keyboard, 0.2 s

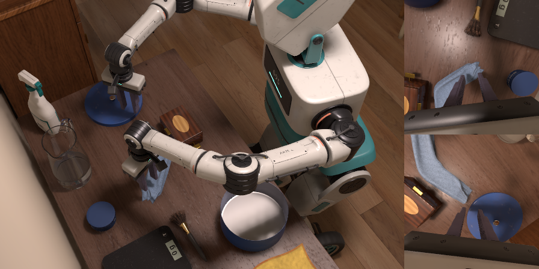R -275 1457 1064, 0 100 0, -93 0 37, 35. L -199 1460 787, 0 100 0, -60 0 -80, 37. Base. Camera 1523, -2 84 55, 100 3 0

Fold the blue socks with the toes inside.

R> f2 w20 e14 L> d5 f3 w3 q13
